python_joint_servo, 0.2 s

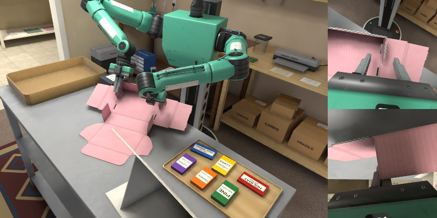R joints 119 38 -126 120 -113 56 -98, 589 -153 940, 53 7 -85, -14 99 -1, 2. L joints 95 18 -103 70 135 -103 60, 561 66 938, -67 -9 -74, -14 99 1, 56. Torso joints 562. Base. Camera 1412 531 1528, -75 -38 -55, -49 87 6
right.servo_j([2.072, 0.663, -2.192, 2.098, -1.977, 0.972, -1.706])
right.gripper.move(0.002)
left.servo_j([1.654, 0.316, -1.805, 1.224, 2.350, -1.797, 1.049])
left.gripper.move(0.056)
torso.move(0.562)
base.move(0.000, 0.000, 0.000)

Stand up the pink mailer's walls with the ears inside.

right.servo_j([2.089, 0.633, -2.175, 1.984, -1.644, 1.017, -1.945])
right.gripper.move(0.000)
left.servo_j([1.647, 0.299, -1.802, 1.201, 2.353, -1.804, 1.045])
